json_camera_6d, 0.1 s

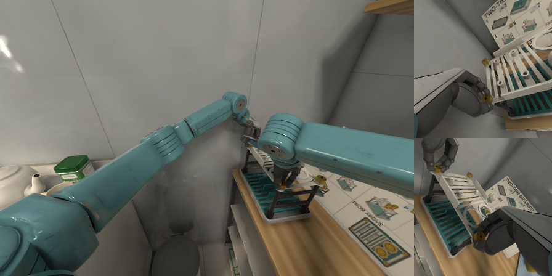R 225 136 417, 0 87 49, 87 -24 43, 16, tips 14 31 124, 24 62 125, 6 63 125. L 190 24 617, 0 87 49, -85 26 -47, 16, tips 15 -30 124, 25 -62 126, 6 -61 125. Base. Head 34 29. Camera 508, 0 -87 -49
{"right": {"position": [0.225, 0.136, 0.417], "rotation": [-0.487, -0.426, 0.763, 0.873, -0.236, 0.426], "gripper": 0.016, "thumb": [0.014, 0.031, 0.124], "index": [0.024, 0.062, 0.125], "middle": [0.006, 0.063, 0.125]}, "left": {"position": [0.190, 0.024, 0.617], "rotation": [0.534, 0.416, -0.736, -0.846, 0.260, -0.466], "gripper": 0.016, "thumb": [0.015, -0.030, 0.124], "index": [0.025, -0.062, 0.126], "middle": [0.006, -0.061, 0.125]}, "base": [0.000, 0.000, 0.000], "head": [0.588, 0.511]}

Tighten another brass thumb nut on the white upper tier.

{"right": {"position": [0.225, 0.136, 0.417], "rotation": [-0.357, -0.452, 0.818, 0.934, -0.178, 0.309], "gripper": 0.001, "thumb": [0.017, 0.049, 0.118], "index": [0.023, 0.054, 0.123], "middle": [0.006, 0.054, 0.122]}, "left": {"position": [0.190, 0.024, 0.616], "rotation": [0.402, 0.450, -0.797, -0.916, 0.195, -0.352], "gripper": 0.002, "thumb": [0.017, -0.050, 0.118], "index": [0.022, -0.051, 0.122], "middle": [0.006, -0.055, 0.122]}, "base": [0.000, 0.000, 0.000], "head": [0.588, 0.511]}
